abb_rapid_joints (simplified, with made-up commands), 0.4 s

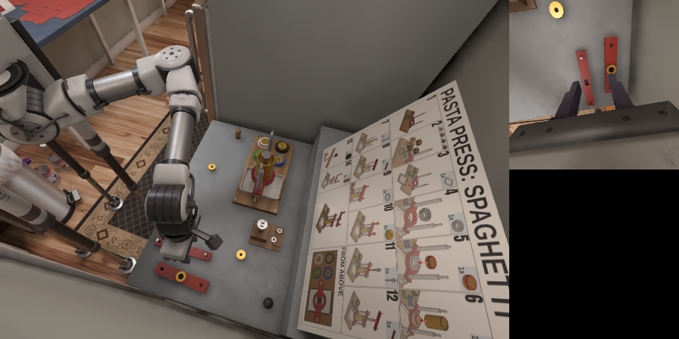R joints -43 98 90 117 83 80 101, 668 -138 138, 3 -9 -100, 10 -99 10, 45. Torso joints 609. Camera 834 -251 753, -10 54 -84, 96 27 6
MoveAbsJ [-42.9,98.5,90.4,116.6,82.8,80.3,100.7], v10, fine, tool0;
g_MoveTo 45.0;
Set_torso [608.8];

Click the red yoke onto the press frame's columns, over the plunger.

MoveAbsJ [-36.3,92.6,97.2,116.2,88.8,75.2,104.6], v300, fine, tool0;
